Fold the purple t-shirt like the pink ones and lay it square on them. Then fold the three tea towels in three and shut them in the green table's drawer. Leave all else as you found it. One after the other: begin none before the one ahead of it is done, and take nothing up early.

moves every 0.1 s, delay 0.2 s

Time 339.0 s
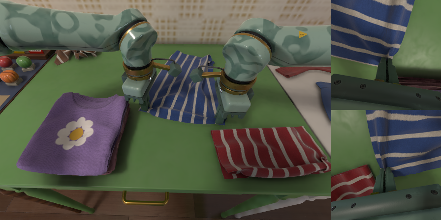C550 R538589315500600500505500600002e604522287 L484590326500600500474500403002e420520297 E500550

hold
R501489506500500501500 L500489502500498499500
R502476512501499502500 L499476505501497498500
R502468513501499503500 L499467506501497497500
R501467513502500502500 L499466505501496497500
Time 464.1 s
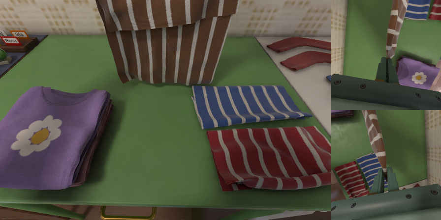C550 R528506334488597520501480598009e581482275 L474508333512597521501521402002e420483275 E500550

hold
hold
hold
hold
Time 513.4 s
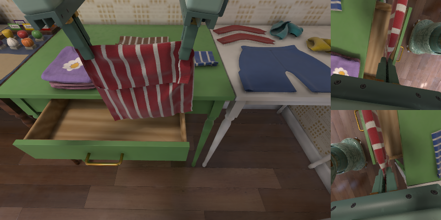C550 R509545323487599504499496600005e582501292 L460546323513599505501505400003e395505280 E500550

R488523489498500500500 L487522489
R489521490498500500500 L489521490498500500500
R493512493 L493513494
hold
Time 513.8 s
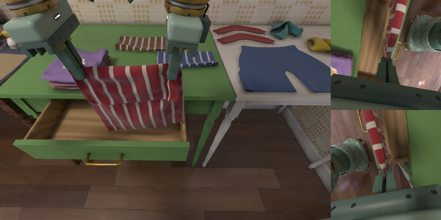C550 R503554318488599501499499600005e578506295 L454555317512599501501501400003e388511276 E500550

hold
R501499500
hold
hold
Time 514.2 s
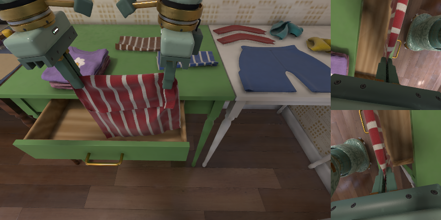C550 R501557317488599500499500600005e577508296 L452558316513599500501500400003e386513275 E500550

hold
hold
hold
hold
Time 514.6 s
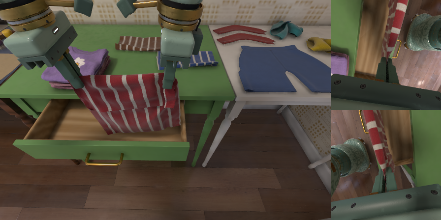C550 R501557317488599500499500600005e577508296 L452558316512599500501500400003e386513275 E500550

hold
hold
hold
hold
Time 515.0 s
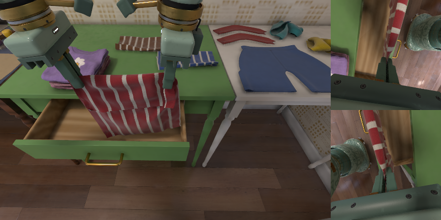C550 R501557317488599500499500600005e577508296 L452558316512599500501500400003e386513275 E500550

hold
hold
hold
hold
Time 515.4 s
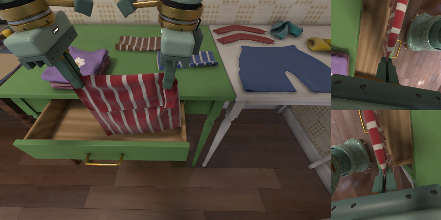C550 R501557317488599500499500600005e577508296 L452558316512599500501500400003e386513275 E500550

hold
hold
hold
hold
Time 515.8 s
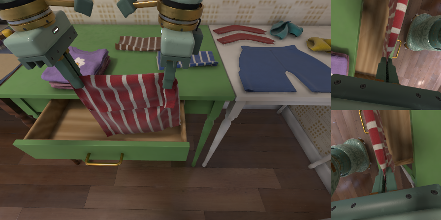C550 R501557317488599500499500600005e577508296 L452558316512599500501500400003e386513275 E500550

hold
hold
R495502495501500500500 L495501496
R490504491 L490503492501500500500
R488506490502500500500 L488504491502500500500
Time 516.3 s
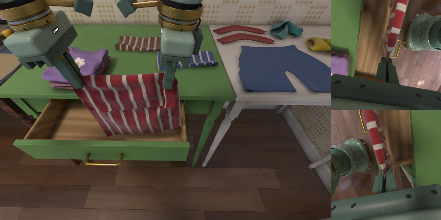C550 R501557317488599500499500600005e577508296 L452558316512599500501500400003e386513275 E500550

R490507491 L490505492
R493507492501500500500 L493506494501500501500
R495508494501500500500 L494507495
R496509494501500500500 L496508496501500500500
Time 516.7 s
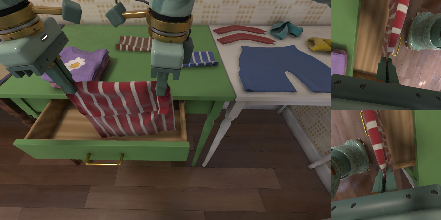C550 R497560313488599502499498600005e574509297 L448560313513599502501502400003e382515271 E500550

R497510495 L497509497
R498512497501500500500 L498510498501500500500
R499513497 L498511498
R499513497501500500500 L499511498
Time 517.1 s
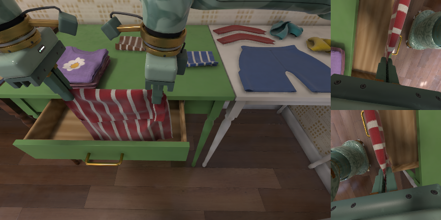C550 R495564311488599503499496600005e573511298 L446564311512599504501504400003e379517269 E500550

R499513499 L499511499501500500500
R500512501502500500500 L500511501502500500500
R500511504 L500510504502500500500
R500509507502500501500 L500509507502500500500
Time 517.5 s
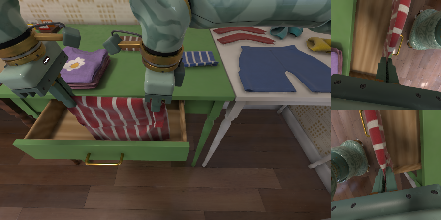C550 R494570310488599505499495600005e573514299 L445569311512599505501505400003e378519269 E500550

R501509509503501500500 L500509509503499500500
R501509511503501500500 L500509510503499500500
R500508511503500500500 L500508510503500500500
R500508512503500500500 L500507511503500500500
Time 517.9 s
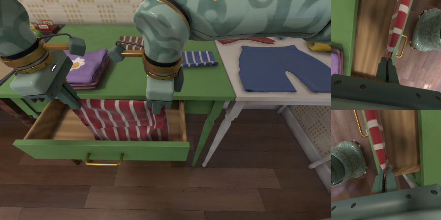C550 R494575313488599508500492600005e573516299 L445574314512599508502508400003e378522269 E500550

R500507512504500500500 L500506512504500500500
R500506513504500500500 L500506513504500500500
R500506514504500500500 L500506514504500500500
R500506516504500500500 L500505515504500500500
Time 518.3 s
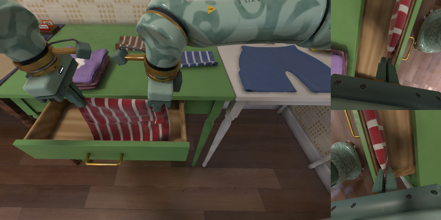C550 R494579318488598513500487599005e572518300 L445577319512598513502513401003e379523271 E500550

R500504516504501500500 L500504514504499500500
R500502509 L501502508
R500500503
hold
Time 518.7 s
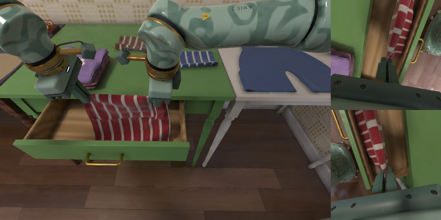C550 R494581325488598517500483598005e571519300 L445580325512598518502517402003e380525273 E500550

hold
hold
hold
hold
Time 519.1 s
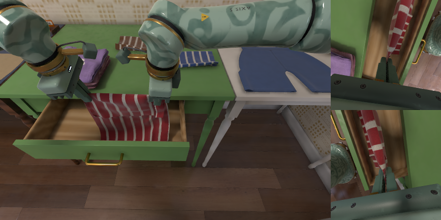C550 R494582326488598519501481598005e571519301 L445580326512597519502519402003e380525273 E500550

hold
hold
hold
hold
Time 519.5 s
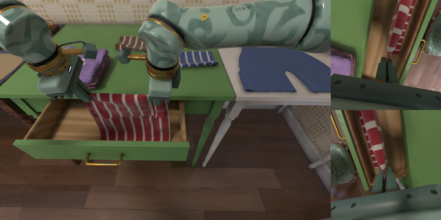C550 R494582326488598519501481598005e571519300 L445580326512597519502519402003e380525273 E500550

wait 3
R500504505503500500500 L500505505503500500500
R500509511505500500500 L500510511505500500500
R500511514505500500500 L500511513505500500500
R500510514505500501500 L500511513505500500500
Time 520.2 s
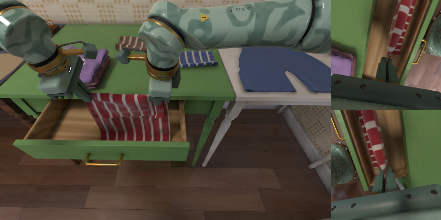C550 R494582327488597520501480598005e571520301 L445581327512597521502520402003e380525273 E500550

R500510512505500501500 L500511512505500500500
R500510512505501500500 L500511512505499500500
R500510511505501500500 L500511511505499500500
R500510510505500500500 L500510510505500500500
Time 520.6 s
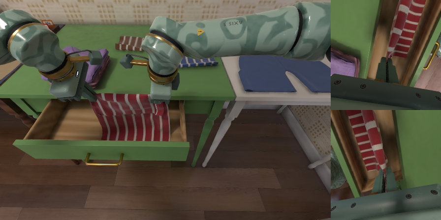C550 R494587333487596527501473596005e570523301 L445586333512596527502527404003e381528275 E500550

R501511511504500500500 L500511510504500500500
R500511511504500500500 L500512511504500500500
R500511511504500500500 L500512512504500500500
R500512510504500500500 L500511511504500499500
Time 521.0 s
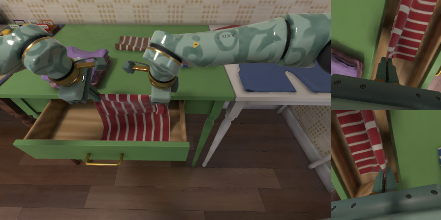C550 R494592338488594533501467594005e569526302 L445592338511594533503533406003e382531276 E500550

R500512510504500500500 L500512510504499499500
R500511509504500500500 L500512509504499500500
R500510506 L500511506
R500509503 L500510504502500500500
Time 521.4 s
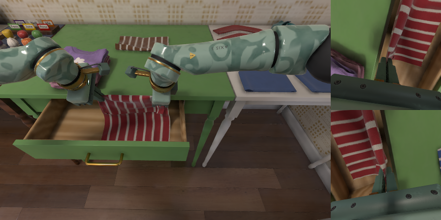C550 R494598343488592538501462592005e568530302 L445597343512592538504538408003e383535277 E500550

R500509500 L500510500501500500500
R500509497 L500509498499500500500
R501508495499500500500 L500508496498500500500
R501507494497500500500 L500508493498500500500
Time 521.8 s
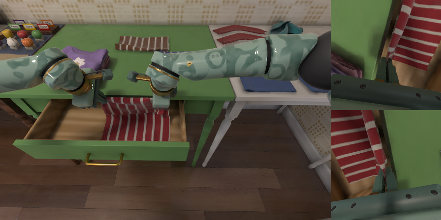C550 R494602345488591540501460592005e567533303 L445603344511591540504540409003e383538278 E500550

R500507492496500500500 L500508491497500500500
R500507489496500500500 L500507490496500501500
R500507487496500499500 L500507488495501501500
R500507486496500499500 L501507486495501501500
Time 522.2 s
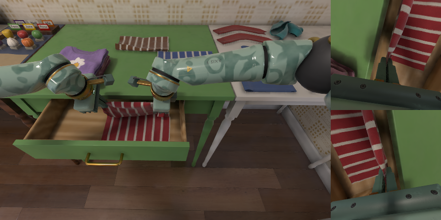C550 R494606343488592537501463593005e567535303 L445606342512592538504538407003e383539278 E500550

R500507485495500499500 L500508485495500501500
R500507486495500499500 L500508485495500501500
R500508486496500499500 L500509486496500501500
R500509486496500499500 L500510486496500501500
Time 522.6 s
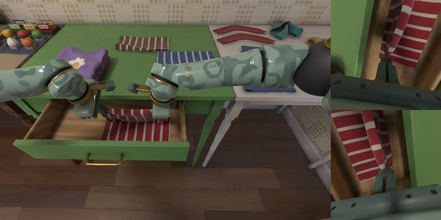C550 R494610337489595530501470595005e567536303 L445610336510595530502530405003e383540278 E500550

R500509487496500499500 L500510486496500501500
R500510487496500499500 L500510486496500501500
R500510487496500500500 L500510488496500500500
R500509488497500500500 L500510488496500500500
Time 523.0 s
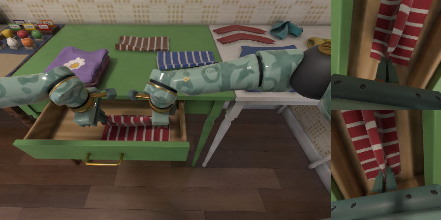C550 R494614331491597523500476597005e567538303 L445614330509597524502524403003e383541277 E500550

R501510489497500500500 L500510489496500500500
R500510489496499500500 L501509490497500500500
R500509490496499500500 L501509490497500500500
R500508491497500500500 L500509491497500500500
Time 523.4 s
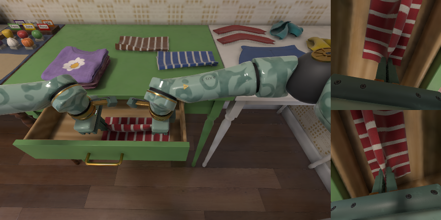C550 R494618326491598518500482598005e567541303 L445619325509598518502518402003e383543277 E500550

R500505495 L500506495
L500501498499500500500
hold
hold
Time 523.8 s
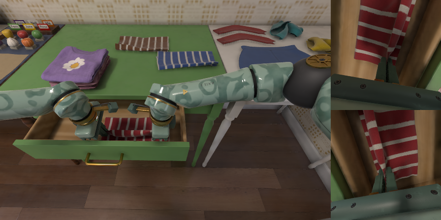C550 R494622322491599514500486599005e566543303 L445623322509599515502514401003e383545277 E500550

R500499497503500500500 L500499498503500500500
R500498495506500500500 L500499496506500500500
R500497495506500500500 L500498496506500500500
R500497497504500500509 L500498497505500500510
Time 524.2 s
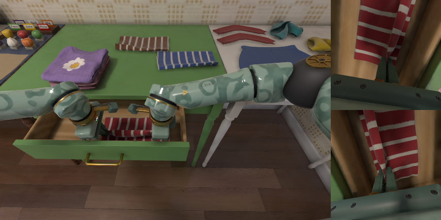C550 R494622322491598516500484599005e566543302 L445623321509598516502516401003e382544276 E500550

R501499498502500500500 L500499498503500500504
R501499499501501500510 L500499499
R500499500501500500508 L500499500500500500509
L500499501
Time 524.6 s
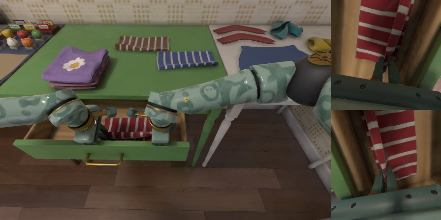C550 R494621321491597522500478598007e567542303 L445622320509597523502523403004e381545274 E500550

R500499500
hold
hold
hold
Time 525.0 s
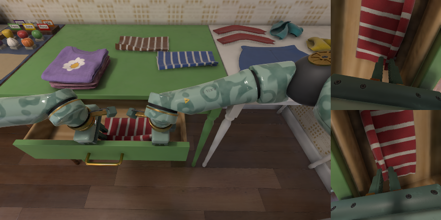C550 R494621321491597523500477597015e567542303 L445622320509597523502523403013e381545274 E500550

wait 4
R500497499499500500500 L500497499499500500500
R500494499498500500500 L500494499498500500500
R500491499497500500500 L500490499497500500500
R500488499497500500503 L500487499497500501503
R500485499498500500500 L501486499
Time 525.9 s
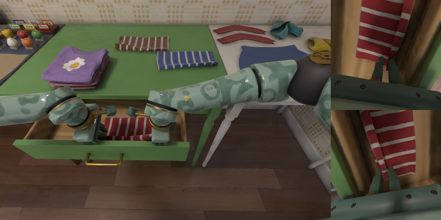C550 R494620321491597521500479598015e567541303 L445621320509597521502521402013e381544274 E500550

R501483500498500500504 L501484498498500500503
R501481500497500500500 L500480499497501499500e500487500
R501476502497500500504 L500476501497501499505
R501472503498500501500 L501472503498500499500
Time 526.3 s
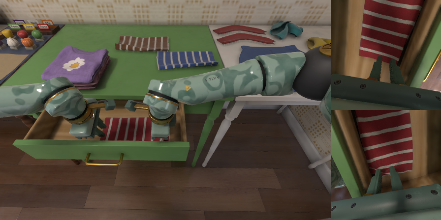C550 R494615321491598518500482598020e568538303 L445616320508598519502518402019e381541275 E500550

R503469505499500501505 L503469504498500499505
R507466508499500502500 L507466507499500499500
R511466512499500502507 L510465511500500498507
R517463517500500502500 L515462517500500498500
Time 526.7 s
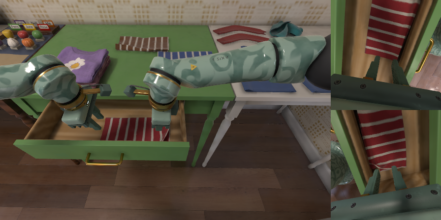C550 R495602322490598514500485599029e570531302 L446603322510598514502514401029e381535275 E500550

R520464519500500502500 L517464518500501498500
R514478512 L512478511500501498500
R505493504 L504493503
R499499500
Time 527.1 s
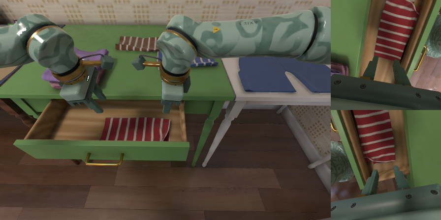C550 R501587330486598514500486599036e578523300 L451588329513598514502514401036e385529279 E500550

L500499500
hold
hold
B501500500
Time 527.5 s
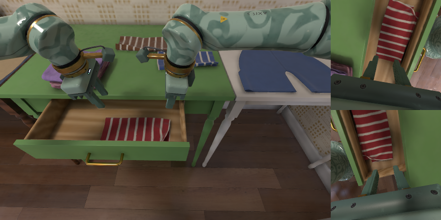C550 R503585331486598514500486599036e579522300 L452586330514598514502514401036e386528280 E500550

B503500500
B506500500
B509500500
B512500500
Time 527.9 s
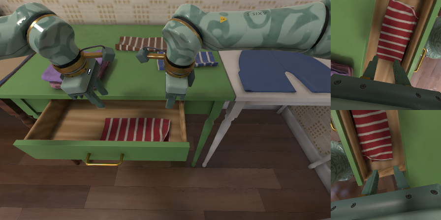C550 R503585331486598514500486599036e579522300 L452586330514598514502514401036e386528280 E500550

B514500500
B516500500
B517500500
B519500500
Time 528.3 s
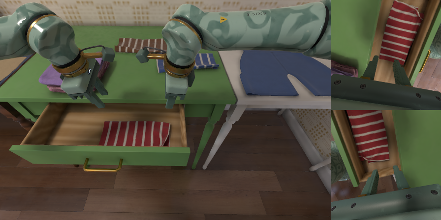C550 R503585331486598514500486599036e578522300 L452586330514598514502514401036e386528280 E500550

B519499500
B518499500
B517500501
B516500501
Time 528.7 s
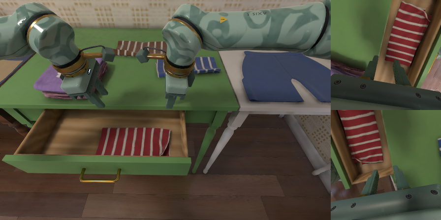C550 R503585331486598514500486599036e579522300 L452586330514598514502514401036e386528280 E500550

B514500500
B512500500
B509500500
B506500500
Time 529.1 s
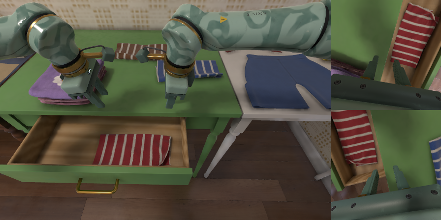C550 R503585331486598514500486599036e579522300 L452586330514598514502514401036e386528280 E500550

hold
hold
hold
R515495510 L514496509
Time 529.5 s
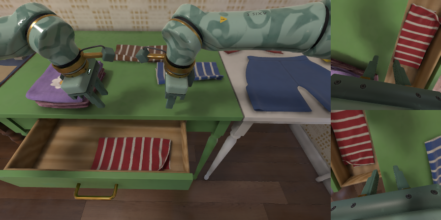C550 R503585331486598514500486599036e578522300 L452586330514598514502514401036e386528280 E500550

R529492520 L528493519
R535493524501500500500 L533492522501500501500
R534494524501500499500 L531493521
R532494524 L529494520
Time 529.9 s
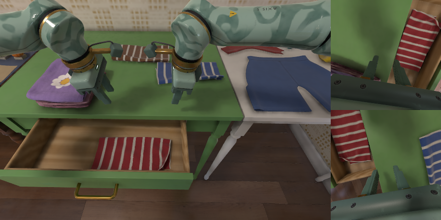C550 R509583335486598514500486599036e583522299 L458585334514598514502514401036e392527285 E500550

R531496524 L529496520501500501500
R530497525 L529497521
R529497525501500499500 L528498521
R527498524 L526499520
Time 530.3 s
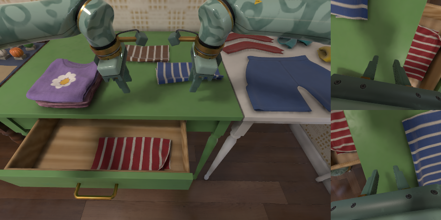C550 R523582346487598514500485599036e589521296 L471583344512598515501515401036e406525294 E500550

R527499524 L526499520
R526501525 L525500520
R525503525 L524502520
R523505525 L523505519
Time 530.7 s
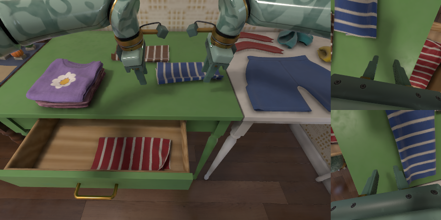C550 R535581357488598515500485599036e591522296 L483582353512598515501515401036e421525299 E500550

R522507525 L522507519
R521508525 L521509519
R519509523 L519510517
R511505514 L511506510
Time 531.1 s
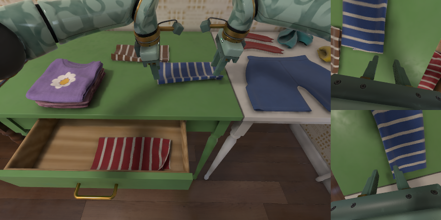C550 R545583367488598515500485599036e588525297 L492584361512598515501515401036e436528302 E500550

hold
hold
R500499499
R500500500 L500500500
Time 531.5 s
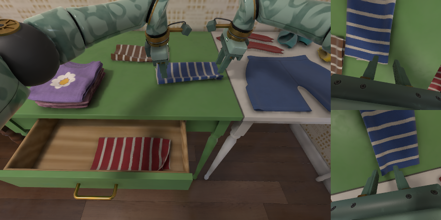C550 R551586375488598515500485599036e584528299 L498587367512598516501515401036e446530302 E500550

hold
R499503499500500501497 L500504501500500499497
R500510497 L500511503
R500515497 L500516504
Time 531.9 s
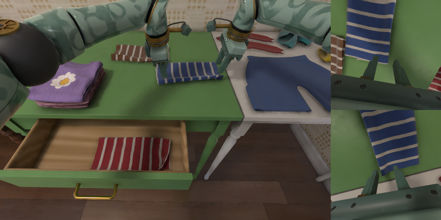C550 R551586375488598515500484599036e584528299 L498587367512598516501516401036e446530302 E500550

R500515498 L500516503
R500513498 L500514502
R500511499 L500512502
R500510499 L500510501
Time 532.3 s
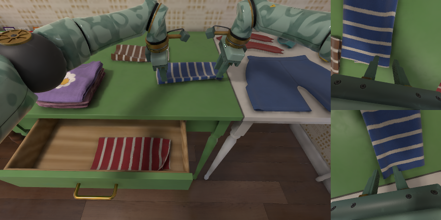C550 R551592374487598515500485599033e585531299 L498593368512598516501516401033e448534302 E500550

R499509500 L500509500
R500505500 L500505500
L500502500
hold
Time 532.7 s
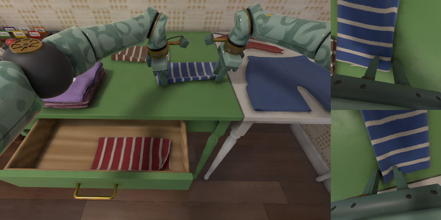C550 R551597374487598515500485599033e585534299 L498598369512598516501516401033e449537302 E500550

hold
R500500500500500500493 L500499499500499500493
hold
R499499499
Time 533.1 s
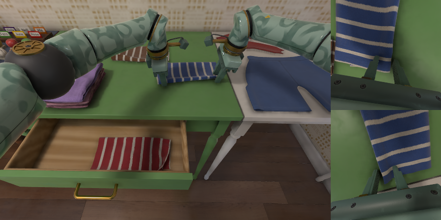C550 R551597375487598515500484599033e585534299 L498599369512598516501516401033e449538302 E500550

hold
R500499499500500500494 L500499500500500500493
hold
L500500499
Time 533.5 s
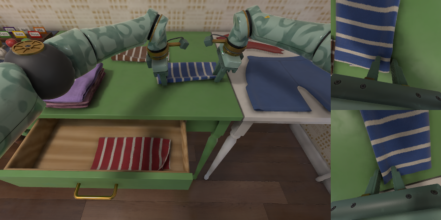C550 R551597375487598515500485599026e585534299 L498599369512598516502516401026e449538302 E500550

hold
hold
hold
hold
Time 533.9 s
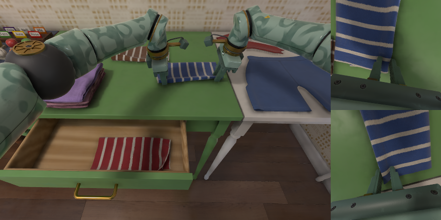C550 R551597375487598515500485599020e585534299 L498599369512598516502516401019e450538302 E500550

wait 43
R500499500501500500492 L500499499500500500493
hold
R500499499
hold
R500499499500500499496 L500499500500500500496
hold
